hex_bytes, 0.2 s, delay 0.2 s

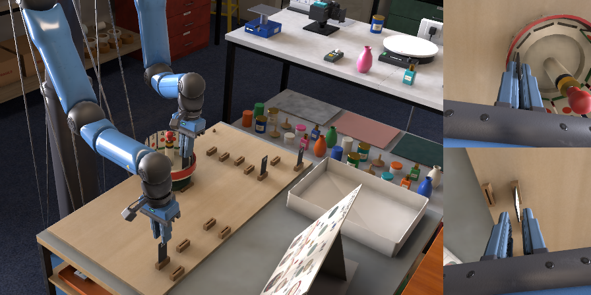R -100 945 1041, 6 99 8, -80 0 59, 18. L -59 918 1392, -6 100 -8, -80 0 59, 6. Base. Camera 1066, 3 54 84, 100 -6 0

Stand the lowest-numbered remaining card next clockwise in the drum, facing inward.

800800800800800800CE17FE7F1829800800800FF1800800800
